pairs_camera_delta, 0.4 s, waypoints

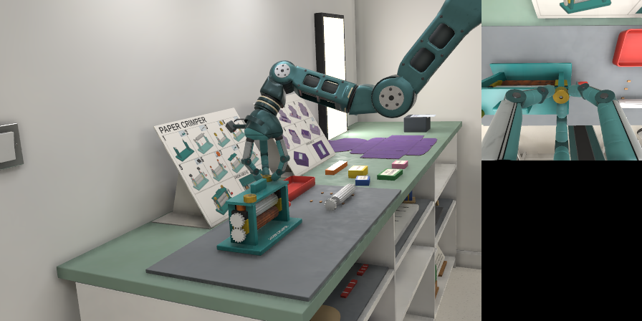R 63 35 1255, 8 98 19, 86 -16 49, 26, tips 0 -22 151, 18 11 152, -18 10 151. Base. Camera 1277, -7 -98 -19

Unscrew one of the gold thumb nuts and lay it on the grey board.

position x=-1 y=+0 z=-1 rotation rx=+2.7 ry=+34.6 rz=+7.2 grip=-1 thumb thumb_x=+0 thumb_y=+1 thumb_z=+0 index index_x=-1 index_y=+0 index_z=+0 middle middle_x=+1 middle_y=-1 middle_z=+0 | base forward=+0 left=+0 turn_left=+0.0
